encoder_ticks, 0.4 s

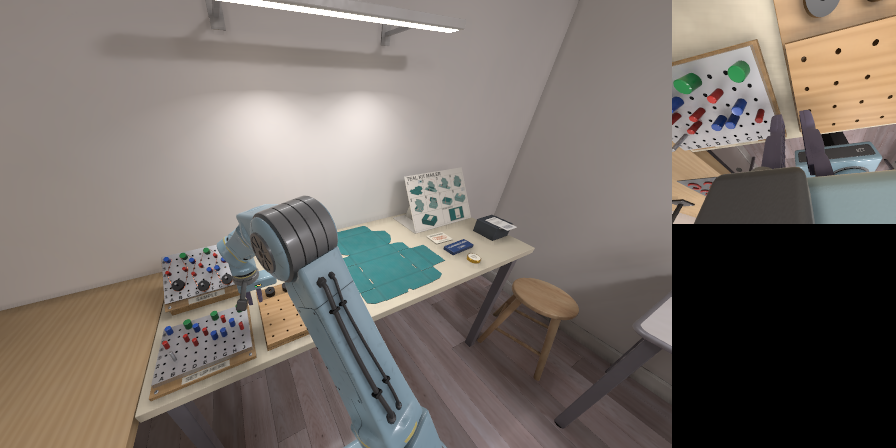R joints -22 31 -3 96 -14 61 2, 552 179 77, 1 0 -100, 0 -100 0, 16. Torso joints 419. Camera 22 147 609, 79 -36 -50, -42 -91 0
1793,2402,2009,3146,1887,2742,2066,16,419

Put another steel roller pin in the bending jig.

1907,2400,2003,3150,1890,2740,1946,16,419
